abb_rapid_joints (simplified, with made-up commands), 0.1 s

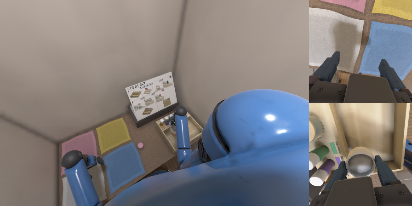R joints 30 -6 114 0 -108 60, 352 -369 130, 0 1 -100, -100 -1 0, 67. L joints 4 -8 119 0 -111 -4, 377 237 147, 0 0 -100, 1 -100 0, 94. Torso joints 810. Base. Camera 97 -37 911, 55 -31 -78, -49 -87 0
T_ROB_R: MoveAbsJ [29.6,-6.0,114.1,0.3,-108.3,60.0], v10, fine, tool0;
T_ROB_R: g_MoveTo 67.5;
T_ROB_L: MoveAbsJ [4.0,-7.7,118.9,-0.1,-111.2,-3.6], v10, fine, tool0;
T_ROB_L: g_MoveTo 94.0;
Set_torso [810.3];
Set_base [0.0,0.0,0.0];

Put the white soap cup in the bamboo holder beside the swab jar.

T_ROB_R: MoveAbsJ [36.1,-2.1,110.1,-0.1,-107.9,53.3], v300, fine, tool0;
T_ROB_R: g_MoveTo 61.6;
Set_base [-0.1,0.0,0.0];
